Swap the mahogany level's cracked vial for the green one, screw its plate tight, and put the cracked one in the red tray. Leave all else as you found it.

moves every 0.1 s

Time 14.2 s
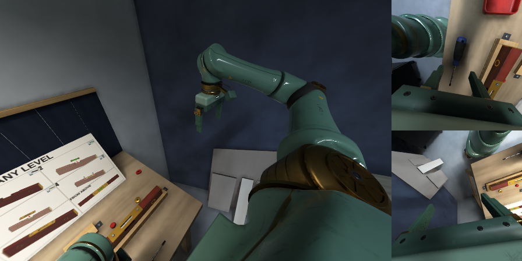C537 R511574357500600500434500425110e577540342 L449640260500600499416501555060e405600206 E452536

L500514501
hold
L500501500
hold
hold
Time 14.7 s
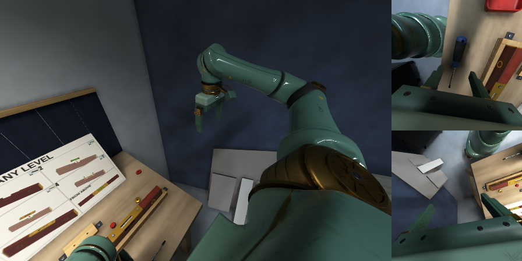C537 R511574357500600500434500425110e577540342 L449643261500600500416500555060e408603204 E452536

hold
L501508501
L502517502
L503523503
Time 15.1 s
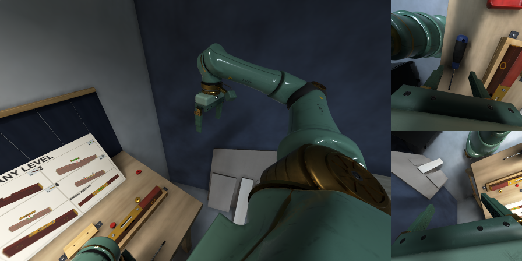C537 R511574357500600500434500425110e577540342 L449646261500600500416500555060e410605203 E452536

L503525503
L502523502500501500500e514512492
L501517500
L500509499
